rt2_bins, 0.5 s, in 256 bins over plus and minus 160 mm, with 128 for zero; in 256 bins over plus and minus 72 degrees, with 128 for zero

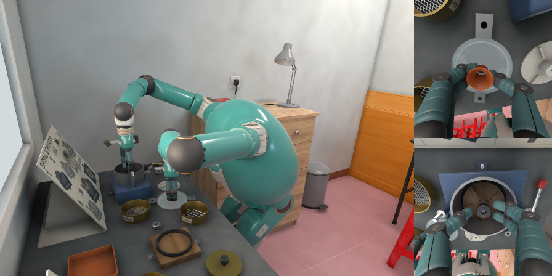R 499 -18 886, -1 0 -100, 17 -99 0, 36, tips 0 -27 145, 12 26 146, -12 26 146. L 347 115 811, 0 0 -100, -18 -98 0, 15, tips 0 15 144, 12 -16 146, -12 -17 146. Base. Camera 500 985 1348, -30 -90 -33, -95 31 2

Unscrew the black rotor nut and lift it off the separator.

0 128 128 127 128 128 128 184 128 130 128 128 128 128 128 127 128 128 128 123 128 128 127 255 128 130 130 128 126 130 128 126 130 128 128 128
